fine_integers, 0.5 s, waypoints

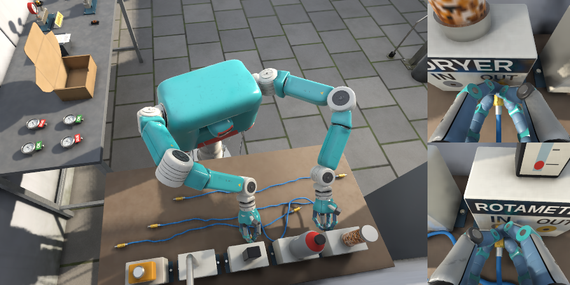R 595 -70 52, 79 -17 -59, -56 -60 -57, 3, tips 0 0 120, 6 0 122, 0 16 122, -14 0 121. L 673 214 51, 78 -19 -59, 23 -79 57, 4, tips 0 2 120, 5 0 122, 0 -15 121, -15 0 121. Base. Camera 662 -254 1036, -46 19 -87, 39 92 0
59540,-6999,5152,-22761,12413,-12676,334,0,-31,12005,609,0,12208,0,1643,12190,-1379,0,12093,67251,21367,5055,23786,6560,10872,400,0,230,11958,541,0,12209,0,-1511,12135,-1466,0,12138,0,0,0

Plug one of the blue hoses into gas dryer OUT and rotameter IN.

59264,-7061,4990,-22638,12518,-12852,0,0,2655,9466,-3254,0,7743,0,-2484,8386,2297,0,8502,66993,21406,4974,23716,6528,10934,0,0,-2258,9573,-3344,0,7724,0,2392,8443,2517,0,8352,8,2,-5
